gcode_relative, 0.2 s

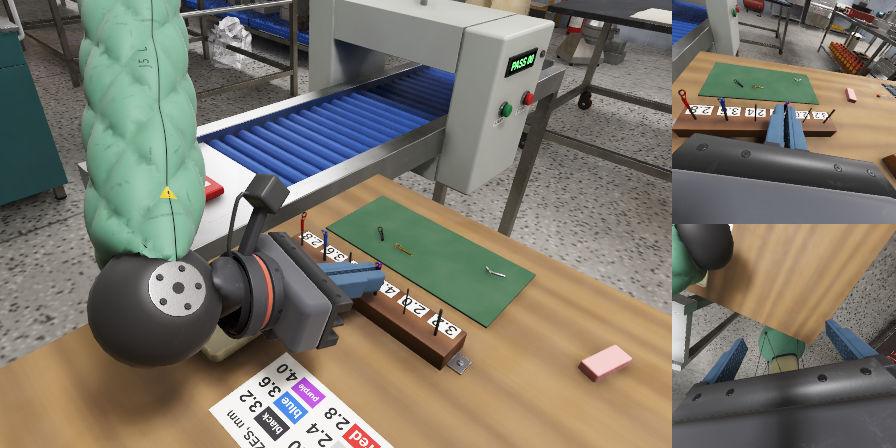R 619 -168 215, 0 0 -100, 0 -100 0, 110. L 917 47 53, 73 60 -33, 63 -78 0, 4. Camera 899 -299 365, -4 81 -58, 100 8 4

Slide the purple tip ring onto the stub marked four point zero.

T1 G91 G1 X0.0 Y-0.1 Z0.0
T2 G91 G1 X-0.2 Y0.6 Z-0.9 A0.0 B0.0 C0.0 S0.4
